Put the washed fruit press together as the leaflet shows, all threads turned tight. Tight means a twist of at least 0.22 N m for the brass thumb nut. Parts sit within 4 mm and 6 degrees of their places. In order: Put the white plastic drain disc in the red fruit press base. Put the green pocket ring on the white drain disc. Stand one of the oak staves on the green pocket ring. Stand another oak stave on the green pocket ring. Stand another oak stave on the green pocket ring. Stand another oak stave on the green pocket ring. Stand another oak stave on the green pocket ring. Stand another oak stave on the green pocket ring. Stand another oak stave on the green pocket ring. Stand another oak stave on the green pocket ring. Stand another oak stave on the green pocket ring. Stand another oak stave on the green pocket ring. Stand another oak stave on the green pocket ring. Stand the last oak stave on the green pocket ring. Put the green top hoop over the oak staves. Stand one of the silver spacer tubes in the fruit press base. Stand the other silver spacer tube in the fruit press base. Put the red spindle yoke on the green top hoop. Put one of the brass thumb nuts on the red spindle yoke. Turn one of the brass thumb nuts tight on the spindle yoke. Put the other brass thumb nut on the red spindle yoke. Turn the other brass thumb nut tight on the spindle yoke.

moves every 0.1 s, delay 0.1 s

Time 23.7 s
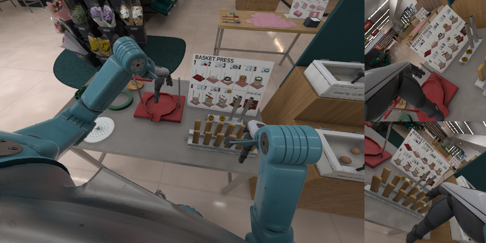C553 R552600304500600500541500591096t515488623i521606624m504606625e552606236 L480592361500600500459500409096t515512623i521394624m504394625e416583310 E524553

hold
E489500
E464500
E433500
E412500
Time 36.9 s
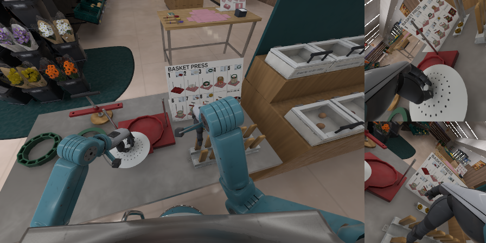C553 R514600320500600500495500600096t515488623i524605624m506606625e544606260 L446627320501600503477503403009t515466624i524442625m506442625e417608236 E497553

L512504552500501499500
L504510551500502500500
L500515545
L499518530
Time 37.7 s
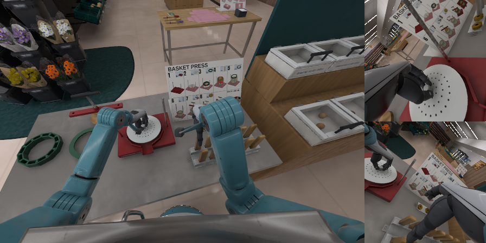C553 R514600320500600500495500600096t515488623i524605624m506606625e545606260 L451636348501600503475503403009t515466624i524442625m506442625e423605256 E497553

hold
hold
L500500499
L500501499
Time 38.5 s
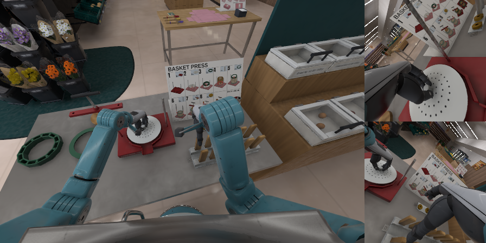C553 R514600320500600500495500600096t515488623i524605624m506606625e544606260 L451637348502600503475504403009t515466624i524442625m506442625e423605256 E497553

L500505500
L500505500
L500505500
L500505500
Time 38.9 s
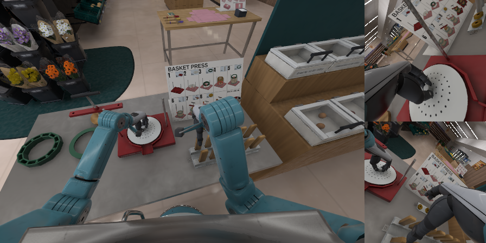C553 R514600320500600500495500600096t515488623i524605624m506606625e544606260 L451639348502600503475504403009t515466624i524442625m506442625e423606255 E497553

L500506500t503482494
L500506500
L500505500
L500505500
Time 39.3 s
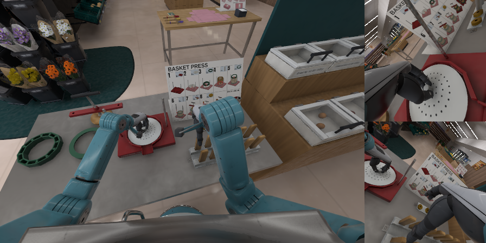C553 R514600320500600500495500600096t515488623i524605624m506606625e544606260 L451642348502600503475504403009t516466624i524442625m506442625e423606255 E497553

L500504500
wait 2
L500501499t501487496i499508497m500506497
L500499499t500495499i500503499m500502499
Lt500501500i500499500m500499500
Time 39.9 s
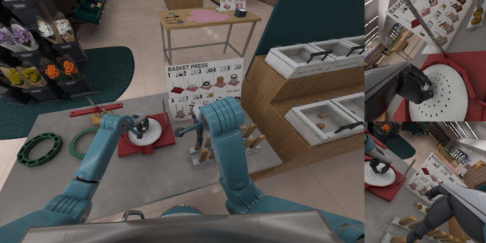C553 R514600320500600500495500600096t515488623i524605624m506606625e544606260 L451642348502600504475504403009t516467624i524442625m506442625e423606254 E497553

L500499500t500501500i499498500m500499500
Lt500502500i499498500m500498500
L500498500t500502500i500498500m500498500
L500490500t500505500i500493500m500493500
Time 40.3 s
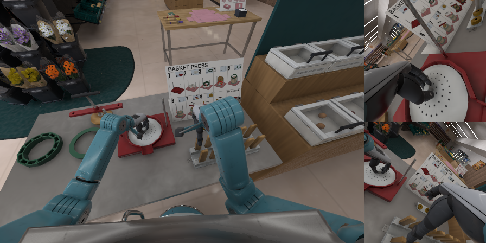C553 R514600320500600500495500600096t515488623i524605624m506606625e544606260 L451642348502600503475504403014t515469624i524440626m506440625e423606255 E497553

L499482499501499500500t500506500i500493500m500492500
L495481493501494500500t500503500m500494500
L490485483501489500500i500498500m500498500
L483489469502486500500t500505500i500494500m500495500
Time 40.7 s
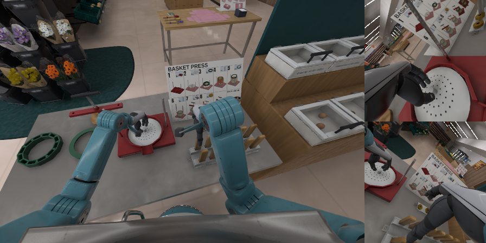C553 R514600320500600500495500600096t515488623i524605624m506606625e544606260 L449636345502600505480505402026t515474624i524433626m506433625e423607251 E497553

L475491458503484500500i500495500
L469493454502483500500e498508449
L465495455502482500500
L460498462502482501500
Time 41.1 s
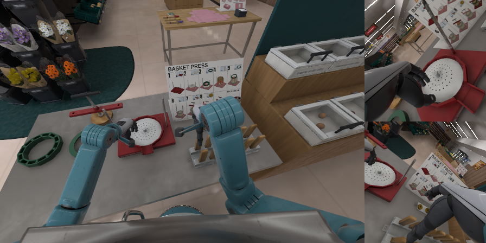C553 R514600320500600500495500600096t515488623i524605624m506606625e544606260 L438632329501600509503509400035t515478624i524428626m506428626e422610231 E497553

L454499470502481501500
L449501479502481501500
L446502486502481502500
L445503493502481502500
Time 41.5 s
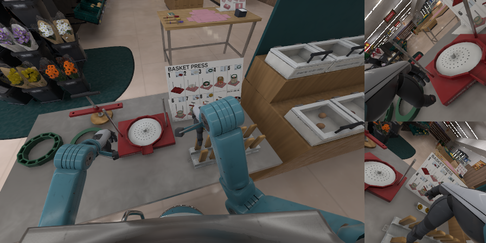C553 R514600320500600500495500600096t515488623i524605624m506606625e544606260 L418631317497599512530513405036t515479624i524428626m506428626e420608219 E497553

L445504497502481502500
L444505500502482502500
L444505502502482502500
L444505502502482502500
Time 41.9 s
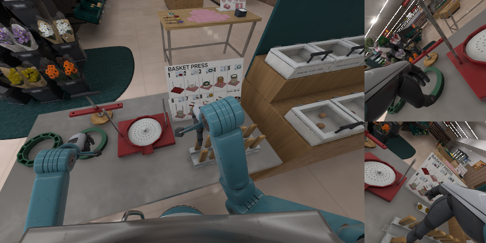C553 R514600320500600500495500600096t515488623i524605624m506606625e544606260 L392633316491599514557516419036t515479624i524428626m506428626e419608220 E497553

L445505502502482502500
L445505502502482503500
L444505503502482503500e491498520
L444505503502482503500e489497523
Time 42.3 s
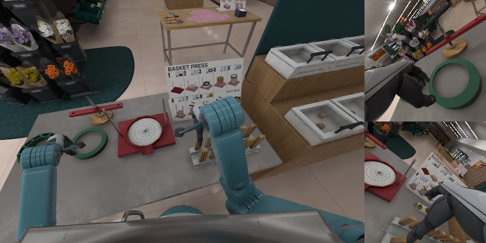C553 R514600320500600500495500600096t515488623i524605624m506606625e544606260 L371635317485598513573520435036t515479624i524428626m506428626e416608227 E497553

L445506503502482503500e490496526
L450508503501482503500e492496528
L456509503501483503500
L470509503501486503500
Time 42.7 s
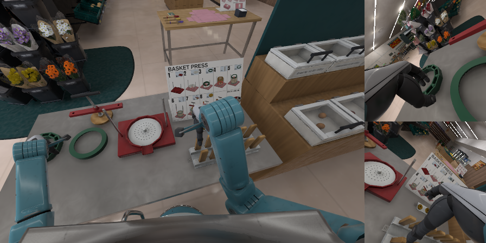C553 R514600320500600500495500600096t515488623i524605624m506606625e544606260 L348638318479597510587523457036t515479624i524428626m506428626e412606239 E497553

L485508502500490502500
L495505501500495502500
hold
hold
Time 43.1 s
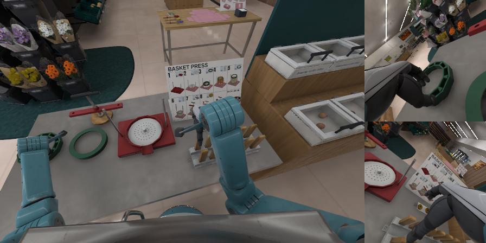C553 R514600320500600500495500600096t515488623i524605624m506606625e544606260 L342641318475597508591526468036t515479624i524428626m506428626e413606243 E497553

hold
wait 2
L501500500
hold
hold
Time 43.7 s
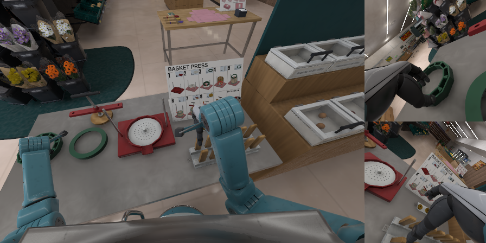C553 R514600320500600500495500600096t515488623i524605624m506606625e544606260 L342641318475597508591526467036t515479624i524428626m506428626e413606243 E497553

hold
L499507501500500499500
L499514502
L499517502
L500515501t500497500i500504500m500503500
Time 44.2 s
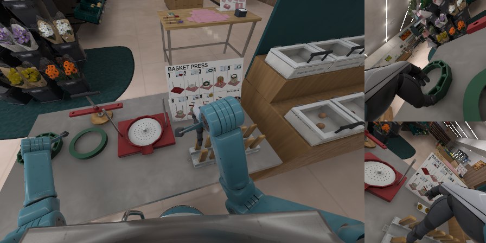C553 R514600320500600500495500600096t515488623i524605624m506606625e544606260 L342645319476597508591525467036t515479624i524428626m506428626e413606244 E497553

L501513500t500495500i500506500m500505500
L501511500t500495500i500506500m500505500
L501507500t500495500i500506500m500505500
Lt500496500i500506500m500505500
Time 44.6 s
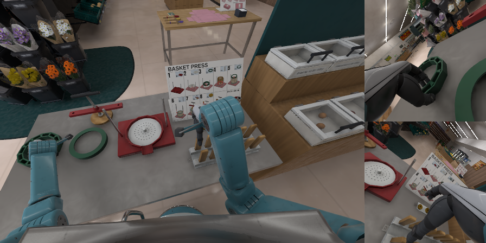C553 R514600320500600500495500600096t515488623i524605624m506606625e544606260 L342650319476597508591525467025t515474624i524434626m506433626e414606244 E497553

Lt500501500i500506500m500505500
Li500501500m500506500
Lt500494499i499504499m500502499
Lt501483496i498508497m500506497
Lt502474492i498513496m500510495
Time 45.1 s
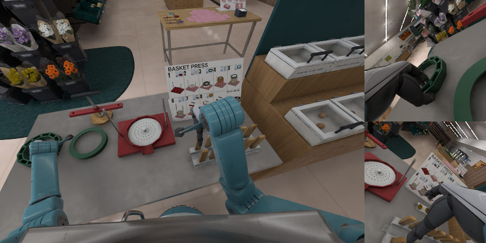C553 R514600320500600500495500600096t515488623i524605624m506606625e544606260 L342650319476597508591525467020t515472624i524437626m506437626e414606244 E497553

L500499500t503474491i498514495m500512494
L499489500t503474491i498515495m499513494
L500476500
L506462501501502501500
L513454503501504501500i497516494
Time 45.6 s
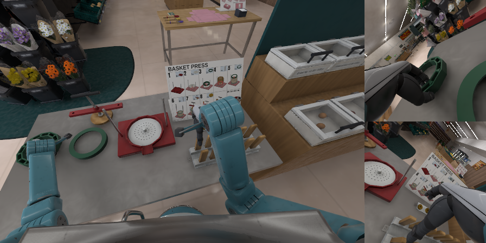C553 R514600320500600500495500600096t515488623i524605624m506606625e545606260 L343644319477597508591525467019t515471624i524436626m506436626e414606243 E497553

L522450505501506501500
L530451507500508501500e500501495
L536455508500510501500
L539458508501512502500
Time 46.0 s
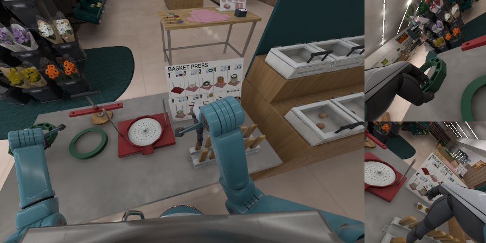C553 R514600320500600500495500600096t515488623i524605624m506606625e544606260 L353625321477597511588525459019t515470624i524436626m506436626e414606242 E497553

L541460508501512502500
L542462509501512501500
L543463510501512501500
L545464510501513501500
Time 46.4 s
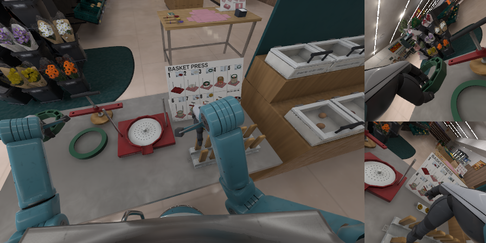C553 R514600320500600500495500600096t515488623i524605624m506606625e544606260 L370609325479597515579526444019t515471624i524436626m506436626e416607244 E497553

L545465510501513501500
L545466511501513501500e501496517
L546467512501512501500
L547468512502512501500
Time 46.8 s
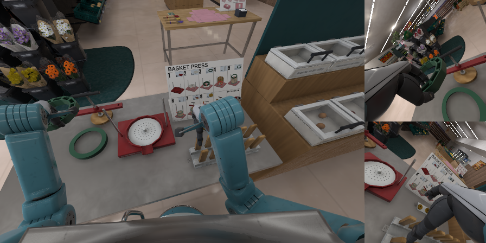C553 R514600320500600500495500600096t515488623i524605624m506606625e545606260 L391594330482596520566527429019t515470624i524437626m506436626e417605251 E497553

L548470513502513501500
L549472514501513501500
L550476515501512501500
L551478514502512500500e507490525
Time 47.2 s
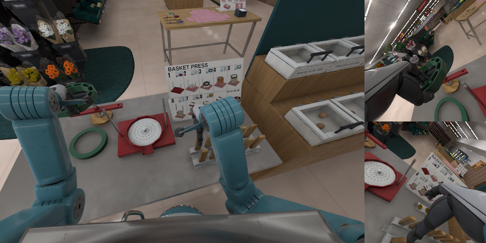C553 R514600320500600500495500600096t515488623i524605624m506606625e545606260 L409584335484596523553528420019t515471624i524437626m506436626e422602263 E497553

L552482510502512500500e503490521
L553486506502512501500e501490518
L554493499501511500500e504494511
L553501491501510500500e511501502
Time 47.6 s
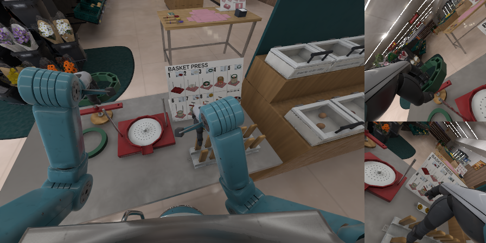C553 R514600320500600500495500600096t515488623i524605624m506606625e545606260 L432578338488596527539529413019t515470624i524437626m506436626e424598271 E497553

L546514485501509500500e513511488
L538527483501507500500e509518474
L527540486501505500500e502521463
L519548490501503500500e495520457
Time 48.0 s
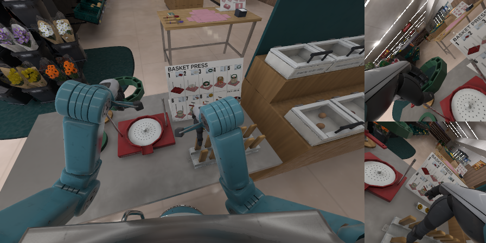C553 R514600320500600500495500600096t515488623i524605624m506606625e544606260 L450586333491596528529529409019t515471624i524437626m506436626e427604262 E497553

L512553493501502500500
L509553495t503476492m500514493e495513455
L506554496501501500500e496510458
L504554497501501500500
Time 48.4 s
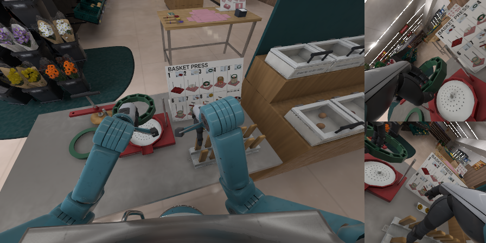C553 R514600320500600500495500600096t515488623i524605624m506606625e545606260 L455609330492596528526529408019t515471624i524437626m506436626e426609244 E497553

L502553498
L501549499
L501538500
L500526500
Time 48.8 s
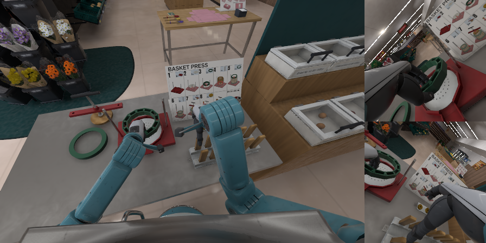C553 R514600320500600500495500600096t515488623i524605624m506606625e544606260 L456631329492596528526529408019t515471624i524437626m506436626e424610235 E497553

L500513500
hold
hold
hold
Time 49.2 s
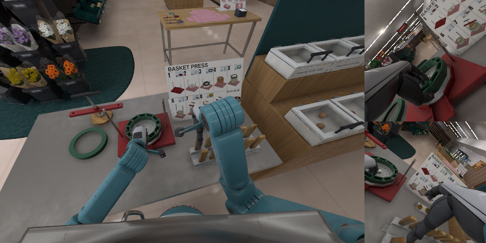C553 R514600320500600500495500600096t515488623i524605624m506606625e544606260 L456636329492596528526529408019t515471624i524437626m506436626e424610234 E497553

L500498500502500500500
hold
L501499499504499502500
L502500498505498504500
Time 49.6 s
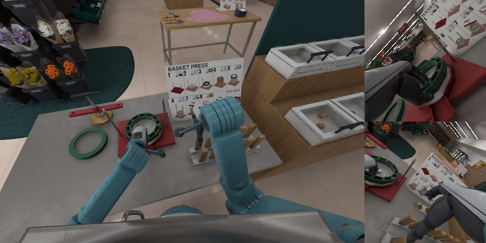C553 R514600320500600500495500600096t515488623i524605624m506606625e544606260 L456636330492595529526530408019t515471624i524437626m506436626e425610233 E497553

L502501498504499503500
L501502499
L499503499
L499504499
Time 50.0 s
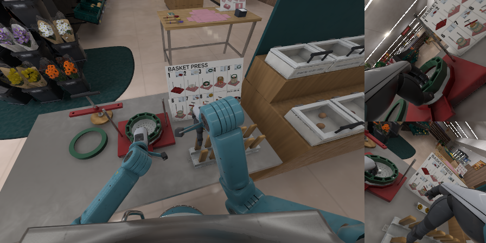C553 R514600320500600500495500600096t515488623i524605624m506606625e544606260 L457637329489594533526534410019t515471624i524437626m507436626e426610232 E497553

L500504500e497499501
L500504500
L500504500
L500505499
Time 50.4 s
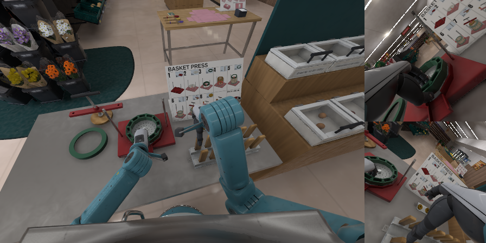C553 R514600320500600500495500600096t515488623i524605624m506606625e545606260 L456639329489594533526534410019t515471624i524437626m507436626e425610232 E497553

L501505500
L501504500
hold
Lt504476492m499515493
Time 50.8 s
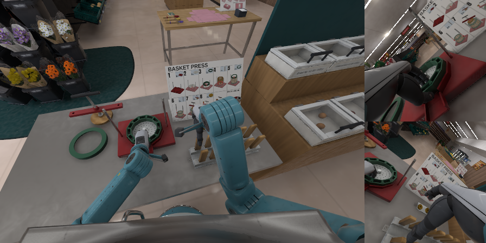C553 R514600320500600500495500600096t515488623i524605624m506606625e545606260 L457642329489594533526534410019t515471624i524437626m507436626e425610231 E497553

hold
hold
L500499500500500500500t502488497i499508498m499508497
L500498500t499500500i500501500m501500500
Lt500501500i500499500m500499500
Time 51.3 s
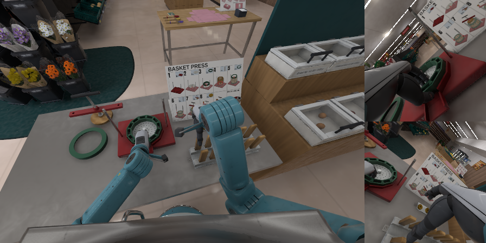C553 R514600320500600500495500600096t515488623i524605624m506606625e545606260 L457642329489594532526534409020t515471624i524436626m506436626e425610232 E497553

Lt500501500i500499500m500498500
Lt500501499i500498499m500498499
L500499499t500502500i500497500m500497500
L500493500t500506500i499492499m500494499
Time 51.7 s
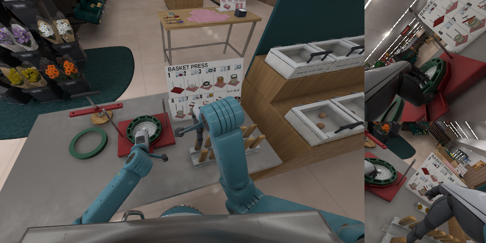C553 R514600320500600500495500600096t515488623i524605624m506606625e544606260 L457641329489594533526534410026t515474624i524434626m507433626e425610232 E497553

L499487500i500494499
L499490500t500502500m500497499
L500497500i500499500
Li500501500
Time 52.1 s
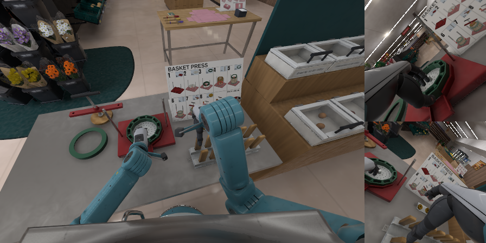C553 R514600320500600500495500600096t515488623i524605624m506606625e544606260 L456637329489594533526534410034t515478624i524428625m506429625e425610232 E497553

hold
Li500501500
R500497500e505498504 L500497500
R500491500e510491507 L500490500e499491500
R500482500e510482506 L500482500501500500500e499483500
R500475499e507476505 L500476499e500478499
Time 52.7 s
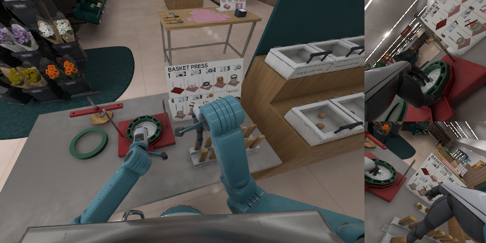C553 R514599321500600500495500600096t515488623i524605624m506606625e547605263 L456637330489594533526535410034t515478624i524429625m506429625e425609233 E497553

R500472499e499475502 L500473499e501477500
R500475500500500500500e501475501 L500475500e501477500
R500479501e507476503 L500478501e501478500
R500482501e516476506 L500482500e500479500
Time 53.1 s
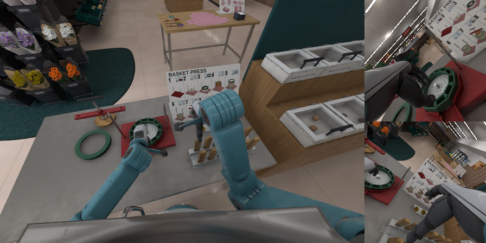C553 R514598324500600500495500600096t515488623i524605624m506606625e549603267 L456635333489594533526535410034t515478624i524429625m506429625e425609236 E497553

R500488500e514480501 L500488500e500480499
L500496500499500500500
R500500500
hold
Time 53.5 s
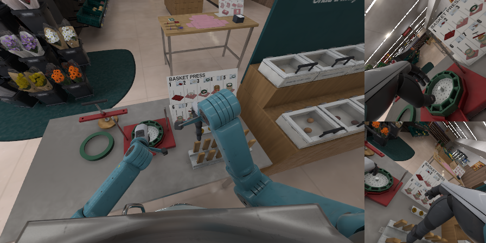C553 R514600325500600500495500600096t515488623i524605624m506606625e552605268 L456638334489594533526534410034t515478624i524429625m506429625e425610237 E497553

hold
hold
hold
B499506504
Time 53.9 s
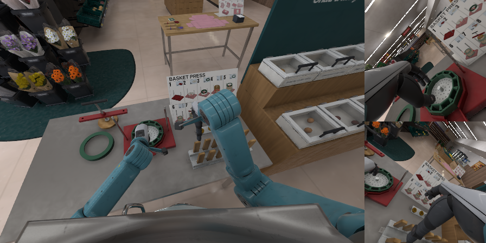C553 R514600325500600500495500600096t515488623i524605624m506606625e552605268 L456638334489594533526534410034t515478624i524429625m506429625e425610237 E497553

B498518513
B497533524
B495546532
B494554537
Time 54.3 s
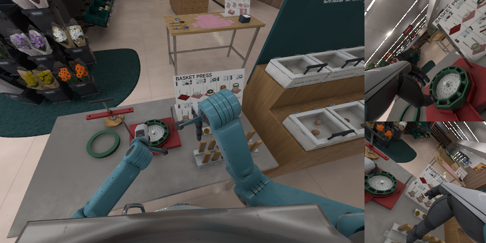C553 R514600325500600500495500600096t515488623i524605624m506606625e548605269 L456637334489594533526534410034t515478624i524429625m506429625e421610235 E497553

L499500499 B493556539
B494553538
B495547534
B496536526
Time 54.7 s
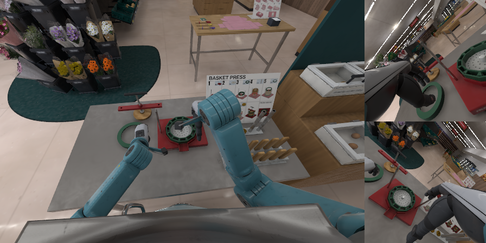C553 R514600325500600500495500600096t515488623i524605624m506606625e550605269 L456638334489594533526534410034t515478624i524429625m506429625e423610236 E497553

B497522516
B499508506
hold
hold
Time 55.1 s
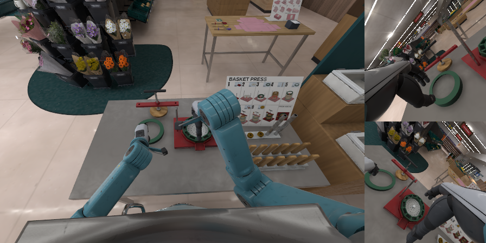C553 R514600325501600501495499600096t515488623i524605624m506606625e553605269 L456638334489594533526534410034t515478624i524429625m506429625e425610237 E497553

hold
hold
hold
hold
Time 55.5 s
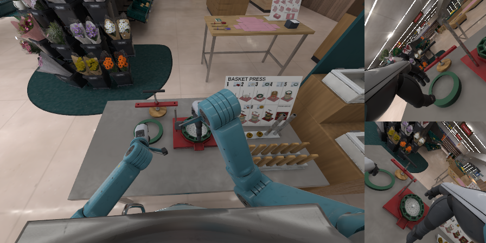C553 R514600325500600501495499600096t515488623i524605624m506606625e552605268 L456638334489594533526534410034t515478624i524429625m506429625e425610237 E497553

R501498500501500498500e489501495 L498492500499504500500
R502496500501500496500e480501491 L494483499497508499500t500501500i500499500
R506496500501500494500e481500491 L488473497496512499500
R512498501501500492500t500502501i500494501m500497500e490500494 L484467496495515499500
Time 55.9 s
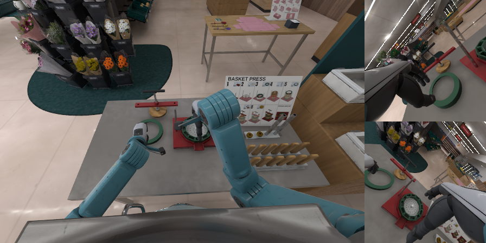C553 R515599325504600501495499600096t515488623i524605624m506606625e546605266 L455633334492595531519532407035t515478624i524428625m506428625e418608238 E497553

R520502501501500491500t500508501i500489501m500492500e504502496 L481463495494518499500
R526505501502500491500t500512501i500486501m500488500e519504499 L478463494493518499500
R530508501502500492500t500513501i500488500m500488500e532504502 L475463493493518500500
R531509501501500493500i500489500m500488500e535504500 L473463493494518500500
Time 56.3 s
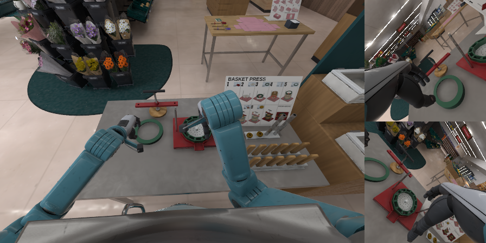C553 R526600326517598504495497600080t515498625i524591626m506595625e553606265 L445616331501597522492522403035t515478624i524428625m507428625e399599243 E497553

R531510501501500495500t500505499i500489500m500488500 L473464493494518500500
R531511501501500496500t500503498i500488500m500488500 L473466493493518501500
R531512500500500497500t500507499i500488500m500488500 L475469493493518502500
R531512499500500498500t500511500i500488500m500488500 L478473494494518502500
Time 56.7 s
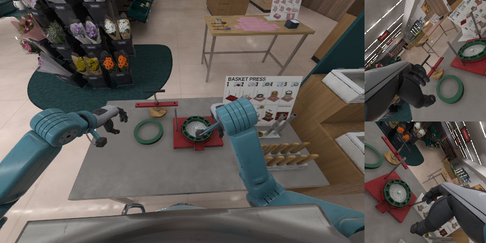C553 R538604326523597505494496600061t515505625i524579626m506582625e565608261 L436603328503599514469515406035t515478624i524428625m507428625e382583246 E497553

R531512499t500511500i500489500m500488500e531501486 L482478495494517502500
R531512499500500499500t500511500i500494500m500489500e532499485 L486483495494517502500
R531513499t500511500i500496500m500495500e528499482 L491489496494517502500
R531514499t500511500m500496500 L494496497495516502500
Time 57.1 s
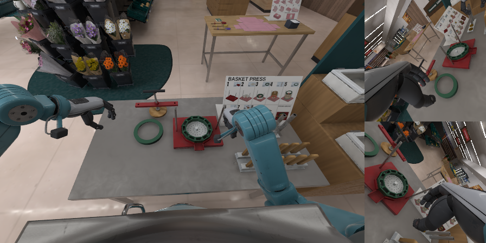C553 R551609326525597505494497600035t515517624i524567626m506568625e577608254 L429595325502600505446506416035t515478624i524428625m507428625e375572248 E497553

R530513499t500502499i500497499m500498499 L497502499496513502500
R530513499t501510498i499493498m500492498 L498503500497509502500
R531514498500500499500t500503500i500501500m500499500 L500502500
R531514498t500508499i499498500m500497500 L500501500
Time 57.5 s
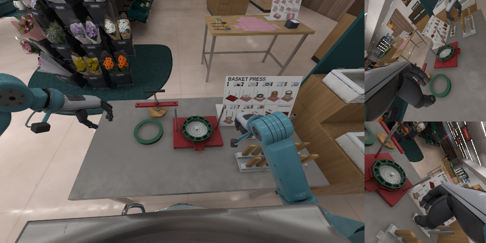C553 R564615325525597505494497600021t516527623i523562624m506563624e586607245 L427595324500600500433500426035t515478624i524428625m507428625e375571250 E497553

R530513498t499498501i500504501m500504501
R530513498t499499500
R530514498t500498501
R530515498
